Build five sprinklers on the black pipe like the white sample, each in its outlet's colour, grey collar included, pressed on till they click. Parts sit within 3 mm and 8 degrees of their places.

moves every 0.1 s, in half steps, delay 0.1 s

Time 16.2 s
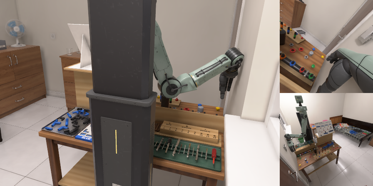C520 R621606536500600500533500594115t519487648i527625649m505626650r484626645e538584495

hold
Rm500498500
Ri497500500m500477498r500488501
Ri495500500m501448482r500451492
Ri493500499m502435455r502430465
Rm502453449r503440438
Rm502479464r504471444
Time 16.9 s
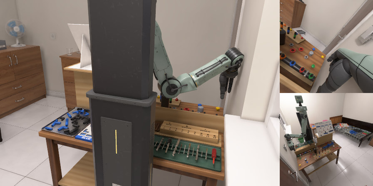C520 R621606536500600500533500594086t519487648i521622649m506563619r484563625e538584495

Rm501495486r501494469
Rm500498492
Ri500501500m500500494r500500498
R496498501500502500500t500503501i500497500
R489496505500504500500t500507501i500494500
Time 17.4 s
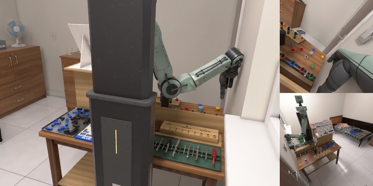C520 R621606536500600500533500594080t520487647i520621650m508552590r487548580e538584495

R484496509500504500500t500510501i500491500
R482496509500506500500t500511500i500490500
R474502512500508500500t500510500i500490500
R463510517500508500500t500510500i500489500
R456514521500510500500t500511500i500489500
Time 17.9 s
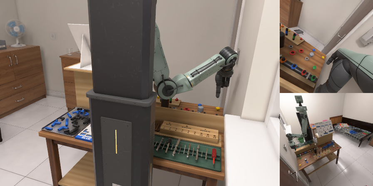C520 R614606540500600500539500592056t520503649i520604650m508553590r487548580e531587495

R453516524500512500500t500512500i500489500
R453518524500512500500t500511500i500489500
R451520525500514500500t500510500i500495500
R451520525500514500500t500510500i500495500
R450518523500514500500t500503499i500494499m500500499r500500499
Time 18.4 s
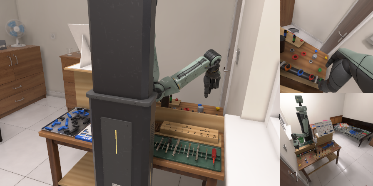C520 R602611546500600500550500587035t520518649i520592650m508552590r487548580e519590495

R448518523500516500500t501516497i502479496m500500497r500500497
R449520525502516499500t500499500i500499500m500500501r500500499
R453518524502514499500t500502500i499500500m500500501r500500501
R456518521500512500500t499495502i498510502
R460518520501510502500
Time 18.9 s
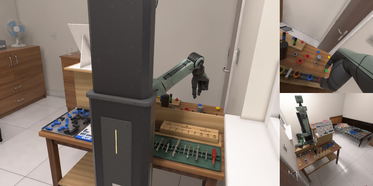C520 R588616552500600500562500579024t520525648i520584649m508552590r487548579e503591491

R462516519501510502500
R469514515500508500500
R477516509500506500500i500501500
R487514506502506499500
R491514505500506500500
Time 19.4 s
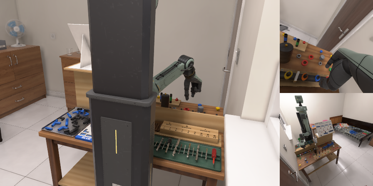C520 R580620556500600500569500573028t519524649i520588650m508552590r487548580e495591486

R495510504500504500500
hold
hold
hold
B497500500
B490500500
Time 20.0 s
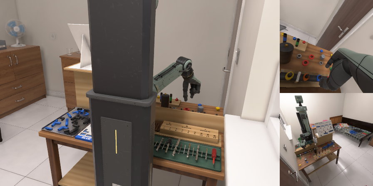C520 R579622557500600500570500572028t519524649i520589650m508552590r487548580e494591485

B480500500
B471500500
B462500500
B455500500
B449500500
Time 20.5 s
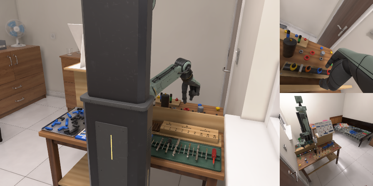C520 R575622545500600500570500572028t519524649i520589650m508552590r487548580e490591473

B445500500
B443500500
B442500500
B442500500
B445500500
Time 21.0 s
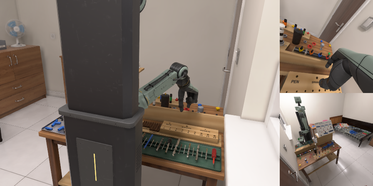C520 R565622516500600500570500572028t519524649i520589650m508552590r487548580e480591444

B450500500
B456500500
B463500500
B471500500
B480500500
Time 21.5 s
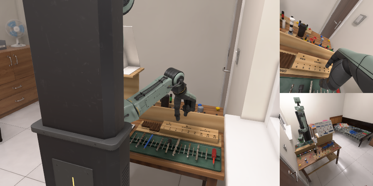C520 R555622489500600500570500572028t519524649i520589650m508552590r487548580e470591416

B490500500
B498500501
B501500505
B501500509
B500500514
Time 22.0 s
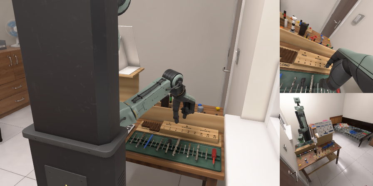C520 R554622487500600500569500572028t519524649i520589650m508552590r487548580e469591414

B499500518
B499500522
R498500501 B500500526
B501500530
B500500534
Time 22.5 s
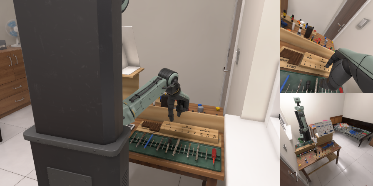C520 R546622493500600500563500578028t519524649i520589650m508552590r487548580e468591414

B500500538
B500500541
R500500500 B500500544
B500500548
R499500502 B500500551
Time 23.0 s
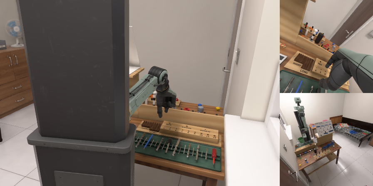C520 R532622503500600500552500586028t519524649i520589650m508552590r487548580e466591413

B500500554
B500500557
B500500560
B500500561
B500500563
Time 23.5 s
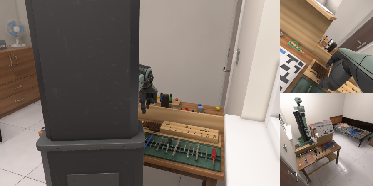C520 R506622515500600500530500595028t519524649i520589650m508552590r487548580e463591412

B500500565
B500500566
B500500568
B500500569
B500500570
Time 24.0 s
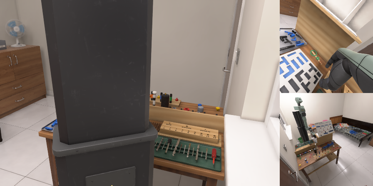C520 R476622520500600500505500600028t519524649i520589650m508552590r487548580e460591410

B500500570
B500500570
B500500569
B500500569
B500500569
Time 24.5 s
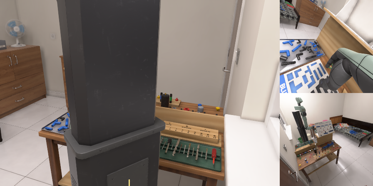C520 R443622517500600500478500597028t519524649i520589650m508552590r487548580e458591407

B500500568
B500500567
B500500565
B500500563
B500500561
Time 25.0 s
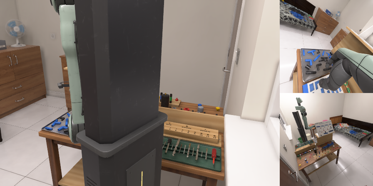C520 R414622506500600500453500588028t519524649i520589650m508552590r487548580e457591403

B500500559
B500500557
B500500554
B500500551
B500500548
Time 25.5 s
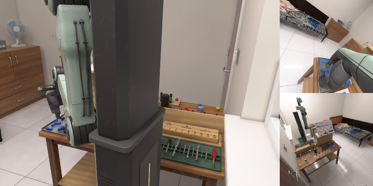C520 R394622493500600500436500577028t519524649i520589650m508552590r487548580e457591401

B500500545
B500500541
B500500537
B500500534
B500500531
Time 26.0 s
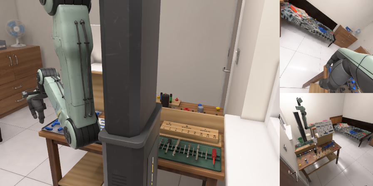C520 R379622478500600500424500565028t519524649i520589650m508552590r487548580e457591399

R501500502 B500500526
B500500521
B500500517
R502500501 B500500514
B500500509
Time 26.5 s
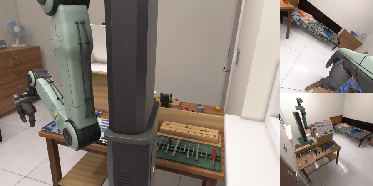C520 R372622469500600500418500557028t519524649i520589650m508552590r487548580e457591397

B500500505
B501500501
B506500500
B512500500
B519500500
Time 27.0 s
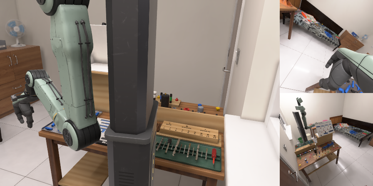C520 R370622468500600500417500556028t519524649i520589650m508552590r487548580e454591397

B525500500
B531500500
B537500500
B542500500
B546500500
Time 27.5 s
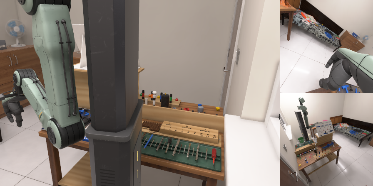C520 R353622471500600500417500556028t519524649i520589650m508552590r487548580e436591400

B550500500
B554500500
B558500500
B560500501
B562500501
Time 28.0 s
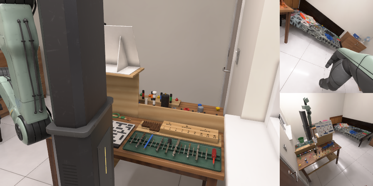C520 R324622476500600500417500556028t519524649i520589650m508552590r487548580e406591405

B563500500
B563500500
B563500501
B562500501
B561500500
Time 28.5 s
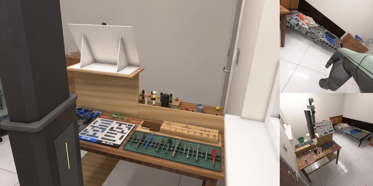C520 R289622481500600500417500556028t519524649i520589650m508552590r487548580e371591411

B558500500
B556500500
B553500500
B549500500
B544500501
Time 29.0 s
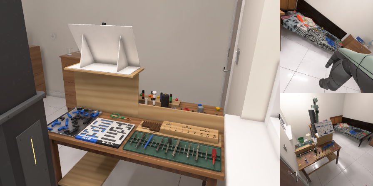C520 R260622485500600500417500556028t519524649i520589650m508552590r487548580e346591415

B539500501
R502498499 B533500500
B528500500
B522500500
B516500500
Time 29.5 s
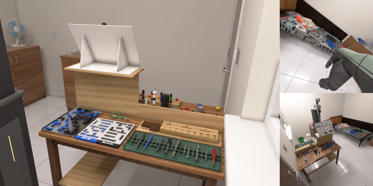C520 R238622489500600500417500556028t519524649i520589650m508552590r487548580e324591419

B510500500
hold
B502500498
B504500493
B508500488
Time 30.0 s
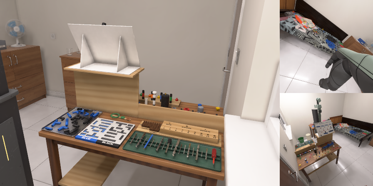C520 R235622489500600500417500556028t519524649i520589650m508552590r487548580e321591419

B512500484
B516500480
B519500475
B521499471
B524499467
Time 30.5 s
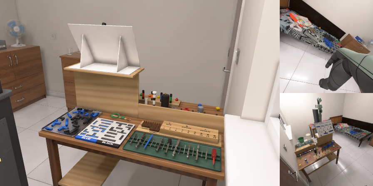C520 R232622499500600500422500562028t519524649i520589650m508552590r487548580e311591422

R501500502 B527499465
B530499461
B533499457
B535498453
B538498450
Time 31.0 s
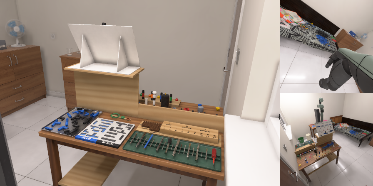C520 R229622517500600500432500573028t519524649i520589650m508552590r487548580e295591430

B540498448
B542498446
B544498442
B546497440
B547497437
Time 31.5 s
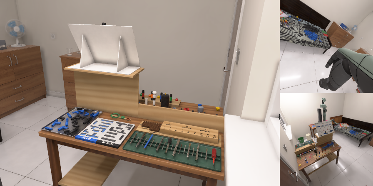C520 R229622541500600500447500585028t519524649i520589650m508552590r487548580e279591441

B548497437
B550497435
B551497433
B552496432
B552496431
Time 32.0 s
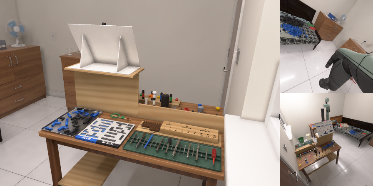C520 R237622574500600500473500596028t519524649i520589650m508552590r487548580e255591467

R502500501 B552496432
B552496433
B553496432
B553496432
B552496433
